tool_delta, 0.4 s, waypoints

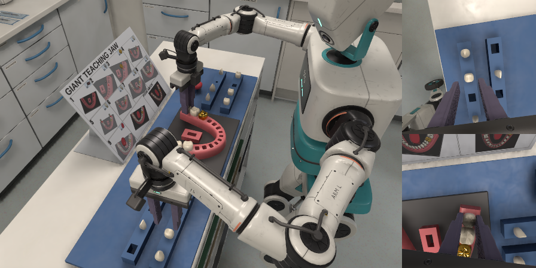R -46 728 869, -1 100 0, 55 0 84, 24. L -79 681 389, 0 100 0, -95 0 31, 38. Base. Camera 799, 0 70 71, 100 0 0

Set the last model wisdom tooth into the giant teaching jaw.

R500499501499499500511 L500500500 B500500500
